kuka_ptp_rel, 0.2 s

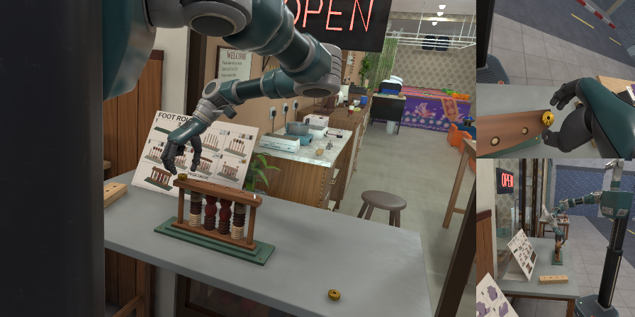R joints 68 42 -91 86 112 -67 -87, 475 -94 191, 2 -1 -100, -49 87 -2, 42, tips 15 18 124, 24 75 125, 7 75 125, -10 41 66, -21 39 59. Torso joints 884. Base. Camera -457 -191 504, 96 -5 -28, -3 -100 9

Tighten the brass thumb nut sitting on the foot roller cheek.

PTP_REL {A1 0.02, A2 0.02, A3 0.05, A4 -0.09, A5 0.05, A6 -0.09, A7 -0.09}
GRIP(41.5)
